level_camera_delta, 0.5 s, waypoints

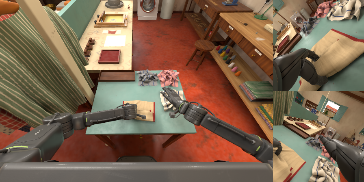R 166 544 306, -29 93 23, -8 -26 96, 24, tips 47 87 63, 22 120 81, 4 127 89, -14 121 82, -34 104 70. L -16 681 294, -2 99 -13, -12 -14 -98, 50, tips 12 -8 104, 20 -72 105, 6 -71 105, -9 -36 47, -18 -35 43. Base. Head 0 54. Camera 1500, 0 81 58, 100 0 0

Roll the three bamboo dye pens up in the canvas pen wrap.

R500500500500500500501t500500500i500501500m500502496r500500500l500500500 L500491505468501504485t501487499i500507500m500507499r500500500l501501501 B500500500 E501500
